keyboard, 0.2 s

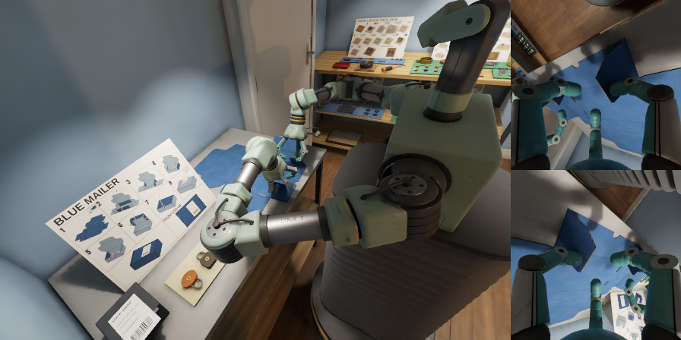R 75 611 757, -20 90 -39, -43 -44 -79, 46, tips 0 -30 134, 27 15 133, -27 16 133. L 15 612 644, 21 90 39, -43 44 -79, 46, tips 0 30 134, 27 -16 133, -27 -16 133. Base. Camera 677, -9 65 76, 99 13 0

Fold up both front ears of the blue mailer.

R> a5 f13 s9 k3 j2 z2 thumb 0 -1 0 L> d5 f13 w9 i3 l1 z2
